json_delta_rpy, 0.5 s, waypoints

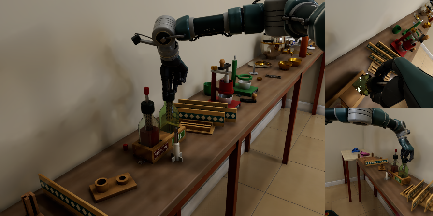R 414 -618 187, 7 21 -97, -26 -94 -23, 35, tips 14 21 124, 24 71 125, 7 72 125, -10 41 57, -21 40 52. Base. Camera 320 278 533, 12 -90 -41, -99 -11 -4

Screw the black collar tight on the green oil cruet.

{"arm": {"position": {"x": -0.7, "y": 3.7, "z": -1.2}, "rotation": {"roll": 0.4, "pitch": 0.7, "yaw": -65.3}, "grip": 0.21, "thumb": {"thumb_x": 4.4, "thumb_y": 33.2, "thumb_z": -11.2}, "index": {"index_x": -2.5, "index_y": -17.3, "index_z": -5.1}, "middle": {"middle_x": -0.9, "middle_y": -17.7, "middle_z": -6.3}, "ring": {"ring_x": -1.1, "ring_y": 0.9, "ring_z": -0.8}, "little": {"little_x": -0.4, "little_y": 1.8, "little_z": -1.6}}, "base": {"forward": -0.1, "left": -0.2, "turn_left": 0.0}}
